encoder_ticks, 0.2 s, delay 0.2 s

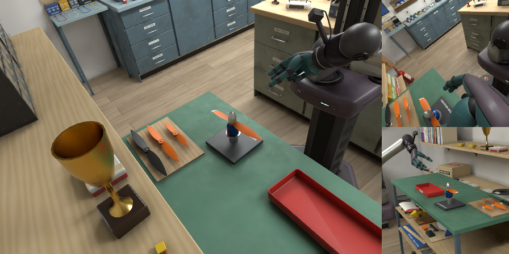R joints -90 84 -124 106 32 89 130, 401 59 273, 67 -46 -58, -70 -64 -31, 80, tips 15 -1 124, 23 91 125, 6 95 125, -10 40 66, -22 39 60. Torso joints 650. Camera 905 517 711, -31 -68 -67, -83 53 -15
1021,3008,640,3256,2416,3064,3529,80,15,-1,124,23,91,125,6,95,125,-10,40,66,-22,39,60,650

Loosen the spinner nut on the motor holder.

1254,2832,822,3103,2413,3160,3385,44,15,19,124,23,77,125,6,76,125,-10,40,66,-21,39,60,650
